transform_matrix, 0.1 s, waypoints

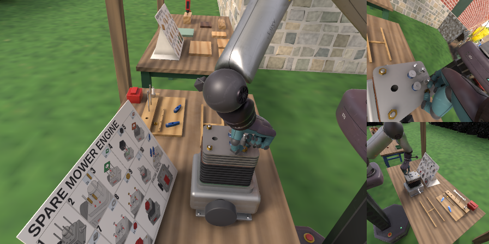R 375 0 217, 0 0 -100, -81 -59 0, 5, tips 18 32 106, 18 61 109, 6 43 67, -10 41 59, -22 39 53. Base. Camera 512 459 628, 3 -81 -59, -100 -6 3
matrix: 0.592 -0.806 0.003 0.375 -0.806 -0.592 0.002 0.000 0.001 -0.003 -1.000 0.217; gripper: 0.005; thumb: 0.018 0.032 0.106; index: 0.018 0.061 0.109; middle: 0.006 0.043 0.067; ring: -0.010 0.041 0.059; little: -0.022 0.039 0.053
base: 0.000 0.000 0.000

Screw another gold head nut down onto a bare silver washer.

matrix: 0.829 -0.559 0.002 0.375 -0.559 -0.829 -0.004 0.000 0.004 0.002 -1.000 0.218; gripper: 0.006; thumb: 0.018 0.033 0.106; index: 0.018 0.062 0.109; middle: 0.006 0.043 0.072; ring: -0.010 0.041 0.061; little: -0.022 0.039 0.056
base: 0.000 -0.001 0.000
